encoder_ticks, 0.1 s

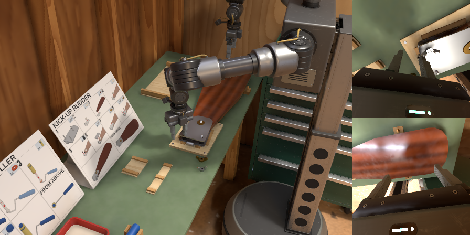R joints 101 48 -109 137 -77 -3 -1, 377 -297 203, 0 0 -100, -2 -100 0, 110. L joints 88 35 -120 103 -61 -8 -68, 476 273 68, -1 0 -100, -71 -71 0, 42. Torso joints 832. Base. Camera 90 1534 1124, 24 -77 -59, -95 -30 0
3202,2596,806,3606,1171,2018,2031,110,3049,2448,688,3224,1358,1956,1269,42,832,0,0,2048

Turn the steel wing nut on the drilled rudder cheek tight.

3201,2597,806,3605,1171,2018,2029,110,3045,2417,701,3177,1352,1971,1299,42,832,0,0,2048
